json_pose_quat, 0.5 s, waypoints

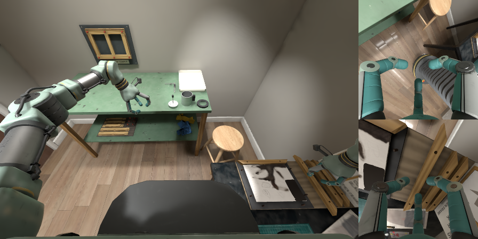R 315 -670 819, 0 0 -100, -12 -99 0, 42, tips 0 -29 147, 25 14 146, -25 15 147. L 630 195 975, -1 -42 -91, -1 -91 42, 46, tips 0 31 133, 27 -16 133, -27 -15 133. Base. Head 0 47. Camera 105 -3 1449, 68 0 -74, -1 -100 0
{"right": {"position": [0.315, -0.670, 0.819], "rotation": [0.000, 0.998, -0.062, -0.001], "gripper": 0.042, "thumb": [0.000, -0.029, 0.147], "index": [0.025, 0.014, 0.146], "middle": [-0.025, 0.015, 0.147]}, "left": {"position": [0.630, 0.195, 0.975], "rotation": [0.216, 0.976, -0.004, -0.002], "gripper": 0.046, "thumb": [0.000, 0.031, 0.133], "index": [0.027, -0.016, 0.133], "middle": [-0.027, -0.015, 0.133]}, "base": [0.000, 0.000, 0.000], "head": [-0.008, 0.824]}

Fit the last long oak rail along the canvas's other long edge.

{"right": {"position": [0.310, -0.686, 0.818], "rotation": [0.000, 1.000, 0.004, -0.001], "gripper": 0.041}, "left": {"position": [0.630, 0.196, 0.975], "rotation": [0.218, 0.976, -0.006, -0.003], "thumb": [0.000, 0.030, 0.134], "middle": [-0.026, -0.015, 0.133]}, "base": [0.000, 0.000, 0.001], "head": [-0.010, 0.824]}
